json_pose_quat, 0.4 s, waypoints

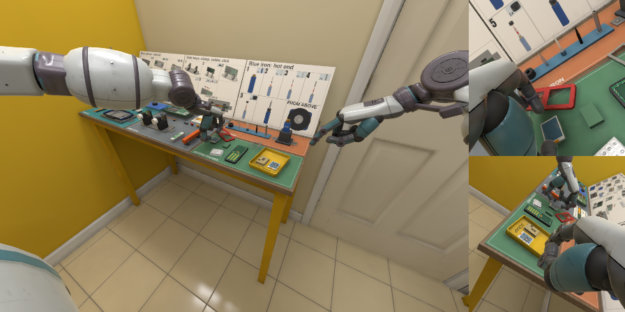R 794 36 104, -1 11 -99, -9 99 11, 0, tips 44 96 117, 40 136 150, 7 50 80. L 733 487 24, 0 -1 -100, -100 -9 0, 27, tips 24 -26 133, 25 -91 135, 9 -54 92. Camera 248 50 398, 67 45 -59, 56 -83 0
{"right": {"position": [0.794, 0.036, 0.104], "rotation": [0.002, 0.043, -0.998, -0.055], "gripper": 0.000, "thumb": [0.044, 0.096, 0.117], "index": [0.040, 0.136, 0.150], "middle": [0.007, 0.050, 0.080]}, "left": {"position": [0.733, 0.487, 0.024], "rotation": [0.002, 0.737, -0.676, 0.004], "gripper": 0.027, "thumb": [0.024, -0.026, 0.133], "index": [0.025, -0.091, 0.135], "middle": [0.009, -0.054, 0.092]}}

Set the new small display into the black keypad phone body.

{"right": {"position": [0.794, 0.035, 0.104], "thumb": [0.045, 0.096, 0.118], "index": [0.040, 0.135, 0.150]}, "left": {"position": [0.734, 0.486, 0.008], "rotation": [0.001, 0.737, -0.676, 0.003], "index": [0.025, -0.090, 0.135]}}
